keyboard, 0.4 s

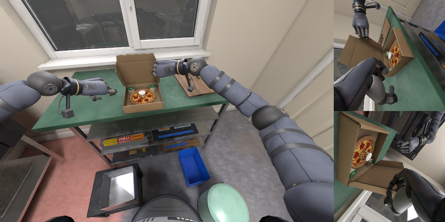R -48 263 564, -40 22 89, -90 10 -43, 0, tips 18 37 106, 20 51 108, 6 45 63, -10 43 56, -22 42 50. L -299 344 432, -16 82 55, -91 9 -40, 23, tips 17 -21 106, 17 -73 108, 6 -44 74, -10 -40 66, -22 -39 60. Base. Head 0 46. Camera 443, 0 72 70, 100 0 0

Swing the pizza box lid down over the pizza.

L> a17 r12 w19 k5 e6 l4
